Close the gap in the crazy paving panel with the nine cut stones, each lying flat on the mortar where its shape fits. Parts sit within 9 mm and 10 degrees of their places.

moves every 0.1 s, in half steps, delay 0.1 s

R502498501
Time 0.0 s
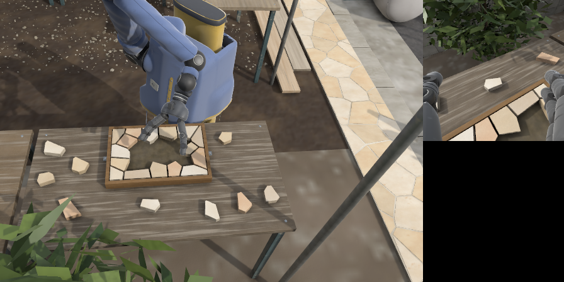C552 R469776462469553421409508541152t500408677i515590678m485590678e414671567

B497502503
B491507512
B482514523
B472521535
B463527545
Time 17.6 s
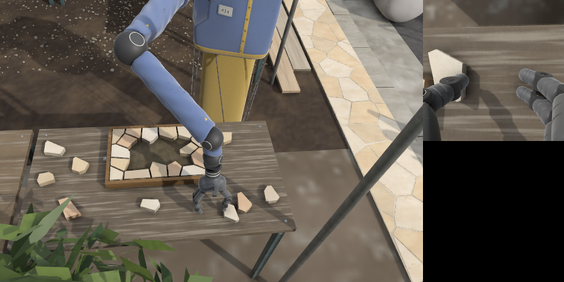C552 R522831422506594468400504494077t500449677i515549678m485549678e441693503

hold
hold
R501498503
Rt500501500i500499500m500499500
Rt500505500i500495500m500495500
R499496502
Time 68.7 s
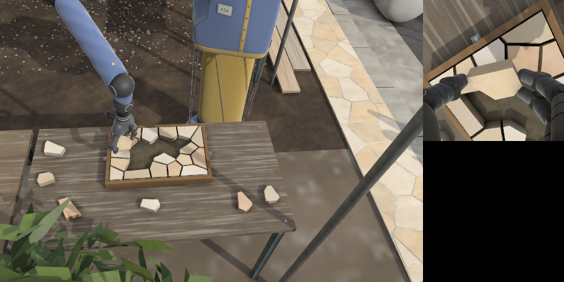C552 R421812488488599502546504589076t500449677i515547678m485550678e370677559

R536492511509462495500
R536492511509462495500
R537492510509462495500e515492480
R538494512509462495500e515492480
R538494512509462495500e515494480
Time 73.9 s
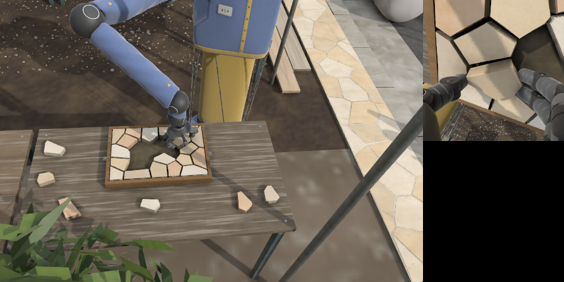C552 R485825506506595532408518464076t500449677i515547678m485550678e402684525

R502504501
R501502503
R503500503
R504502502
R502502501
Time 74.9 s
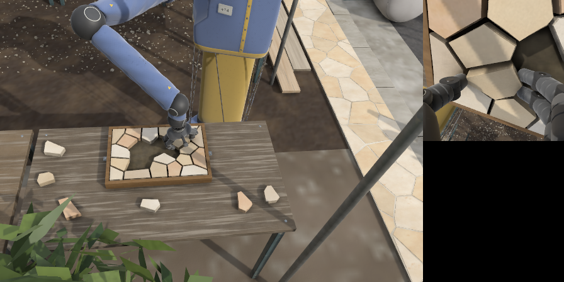C552 R485828506506595532408518464076t500449677i515546678m485549678e403685524

hold
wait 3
R501498503t500515498i500488499m500488499
Rt500504500i500497500m500496500
Rt500499500i500501500m500501500
Rt500498500i500502500m500503500
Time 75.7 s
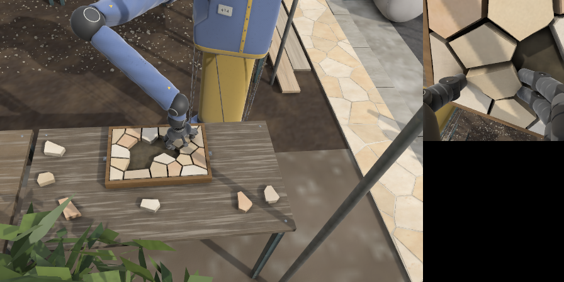C552 R485828506506595532408518464077t500448676i515547678m485549678e402686524

Rt500498500i500504500m500504500
Rt500497500i500505500m500504500
Rt500498500i500506500
hold
Ri500504500
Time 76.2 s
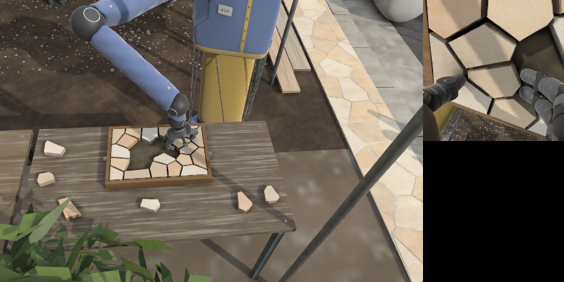C552 R485828506506595532408518464086t500444677i515552678m485554678e402686524

Ri500504500
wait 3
R504494502t500501500i500501500m500499500
R504474502t500505500i500495500m500495500
R500452500497502501500i500495500
R497446488492510503500t500505500i500495500m500495500
R492454477486518507500t500505500i500495500m500495500
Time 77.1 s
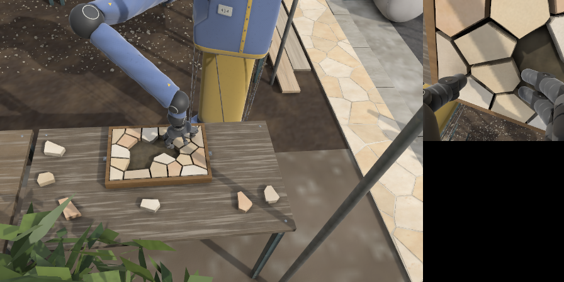C552 R485823506506595531408517465080t500448677i515551678m485551678e401683525

R490470472481522509500t500503500i500498500m500498500
R490482472474522509500t500509499i500493500m500493500
R492488477469522506500t500502500i500498500m500498500e477490523
R494490480467520505500t500499500
R495490481465520505500
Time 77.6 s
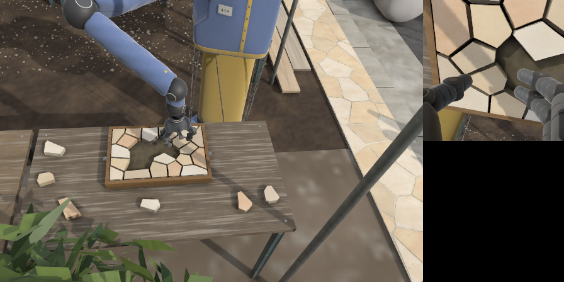C552 R483816499504599511402506480066t500456676i515545678m485545678e395677531

R494492480465520505500
R494492480464518502500
R494494480465518500500
R494496480465520500500
R493496475468522499500
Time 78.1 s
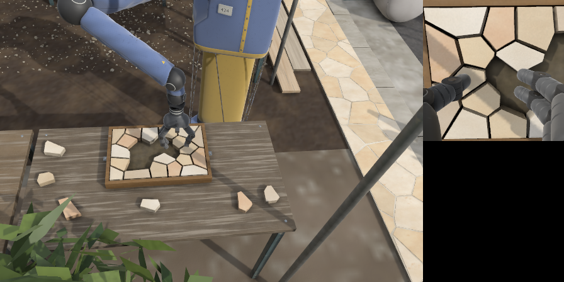C552 R481815493501599483400500495070t500453676i515546678m485545678e389678536

R490496472471524496500
R488494467475526493500e482516516
R488494458482530490500
R487494451490534487500
R483496449496536485500
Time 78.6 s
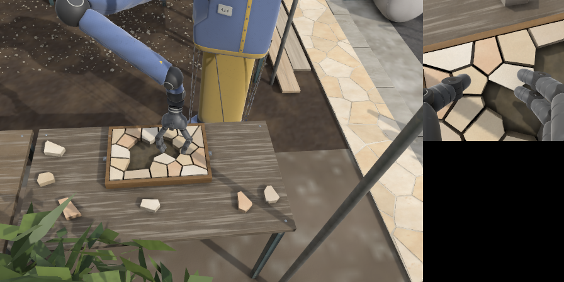C552 R478814484498591459401505516070t500453676i515546678m485545678e387682538

R483496449496536485500
R483498449496534485500
R484498447496534485500e492512508
R483498449496534485500e497508503
R485498450496534485500e497514501
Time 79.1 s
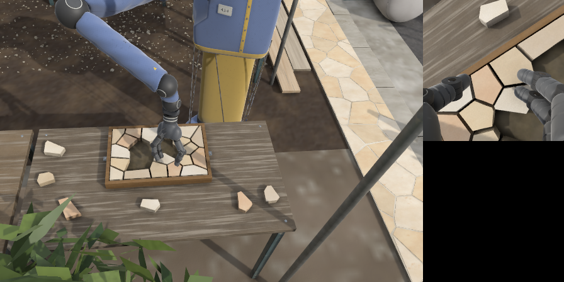C552 R472814469497590457415520548070t500453676i515546678m485545678e385685539

R483498449496536483500e495522502
R483500449496534483500e498518499
R483502449496534485500e502518496
R485502450496534485500
R485502450502534486500
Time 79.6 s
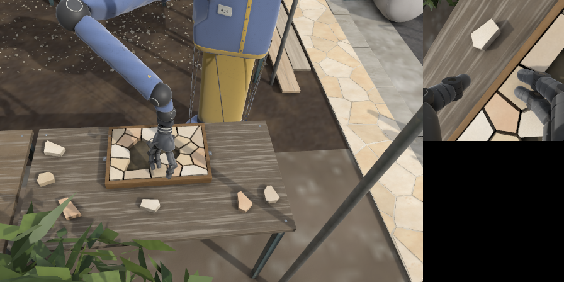C552 R468815456496589456435531569070t500453676i515546678m485545678e386688538

R485504450509532484500
R487504455515528485500
R489502460521526487500
R490502463526524490500
R490504463528524490500
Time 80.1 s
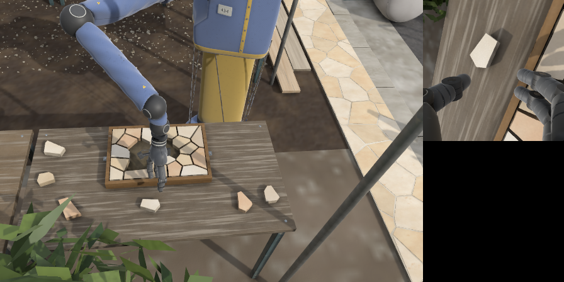C552 R463817443496593464462532587070t500453676i515546678m485545678e390691534

R490506463529524493500
R490508463529524493500
R491510461527526494500
R488514462524528495500e568520449
R489520465518526499500
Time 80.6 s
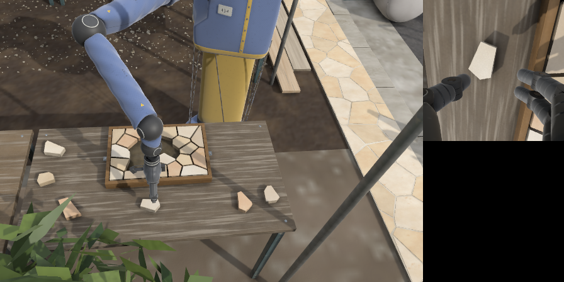C552 R460819434499599489485510598070t500453676i515546678m485545678e403694523

R491526470509522500500
R495532482504514502500
R497526492499508502500
R501514498
hold
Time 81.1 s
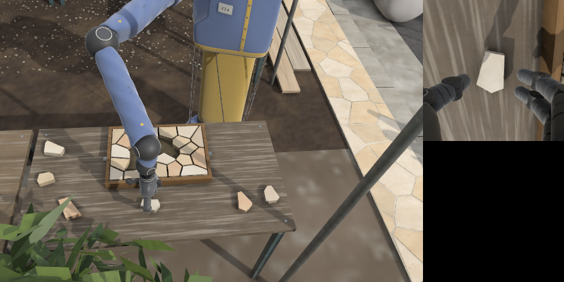C552 R458827426500600501504499600070t500453676i515546678m485545678e414699516

hold
hold
R502510501500502500500t500505500i500495500m500495500
R501524498500504500500
R500528500t500505500i500495500m500495500
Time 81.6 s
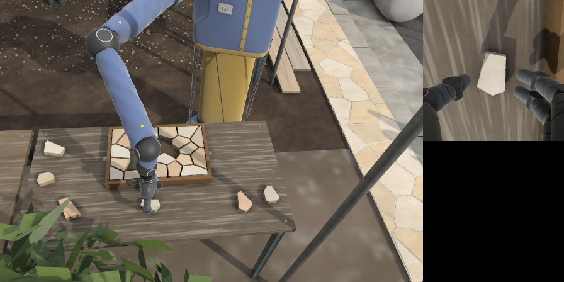C552 R458829426500600501506499600065t500455676i515544678m485543678e414700516

R502520501t500505500i500495500m500495500
R504508502t500505500i500495500m500495500
Rt500505500i500495500m500495500
Rt500505500i500495500m500495500
Rt500505500i500495500m500495500
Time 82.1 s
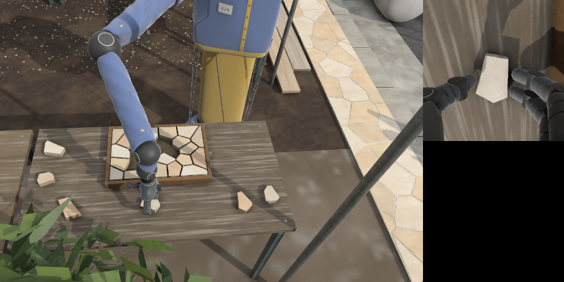C552 R458833426500600501506499600051t500463676i515537678m485536678e415704515

Rt500505500i500495500m500495500
Rt500499500i500495500m500499500
Rt500499500i500495500
Rt500504499i500498500m500497499
Rt500513497i500494498m500491498
